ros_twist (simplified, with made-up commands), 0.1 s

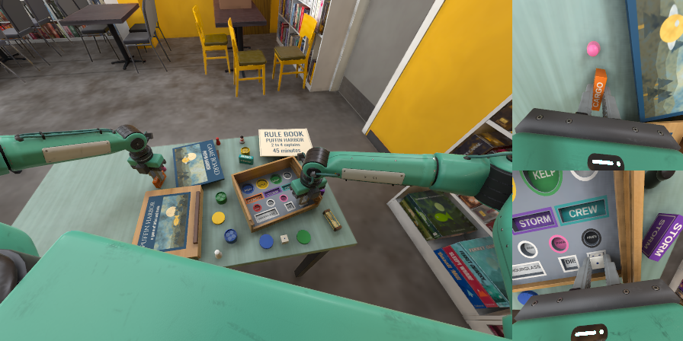R 507 -77 31, 0 -1 -100, 57 -82 0, 22. L 480 506 36, 0 0 -100, 10 -99 0, 16. Base. Camera 129 18 642, 61 14 -78, 22 -98 0

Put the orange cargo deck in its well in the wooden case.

right_twist: {linear: {x: 0.000, y: 0.000, z: 0.000}, angular: {x: 0.00, y: 0.00, z: 0.00}}
right_gripper: {position: 0.017}
left_twist: {linear: {x: 0.003, y: -0.006, z: 0.044}, angular: {x: 0.00, y: 0.00, z: 0.00}}
left_gripper: {position: 0.013}
cmd_vel: {linear: {x: 0.000, y: 0.000}, angular: {z: 0.00}}
